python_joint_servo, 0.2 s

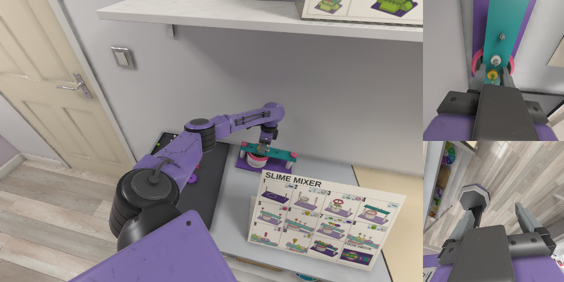R joints 170 -19 -34 129 44 -65 -31, 347 -376 365, 0 0 -100, 0 -100 0, 94. L joints 62 44 117 50 -79 -99 -15, 608 437 114, 0 0 -100, -76 -66 0, 35. Torso joints 815. Base. Head 58 46. Camera 93 68 772, 37 59 -72, 85 -53 0
right.servo_j([2.963, -0.331, -0.594, 2.258, 0.767, -1.136, -0.534])
right.gripper.move(0.094)
left.servo_j([1.083, 0.764, 2.041, 0.879, -1.379, -1.734, -0.269])
left.gripper.move(0.035)
torso.move(0.815)
base.move(0.000, 0.000, 0.000)
head.move(1.013, 0.808)

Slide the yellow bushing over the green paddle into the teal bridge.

left.servo_j([1.087, 0.768, 2.045, 0.887, -1.374, -1.746, -0.261])
head.move(1.011, 0.808)
